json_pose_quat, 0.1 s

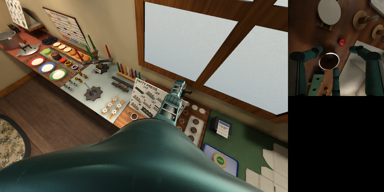R 561 -212 43, -27 -1 -96, -82 52 23, 82, tips 0 -49 152, 43 25 153, -42 25 153. Base. Camera 97 11 838, 50 9 -86, 17 -99 0
{"arm": {"position": [0.561, -0.212, 0.043], "rotation": [0.122, 0.485, -0.864, -0.062], "gripper": 0.082, "thumb": [0.000, -0.049, 0.152], "index": [0.043, 0.025, 0.153], "middle": [-0.042, 0.025, 0.153]}, "base": [0.000, 0.000, 0.000]}

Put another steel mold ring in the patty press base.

{"arm": {"position": [0.561, -0.213, 0.042], "rotation": [0.121, 0.485, -0.864, -0.061], "thumb": [0.000, -0.049, 0.153], "index": [0.043, 0.024, 0.153], "middle": [-0.043, 0.025, 0.153]}}
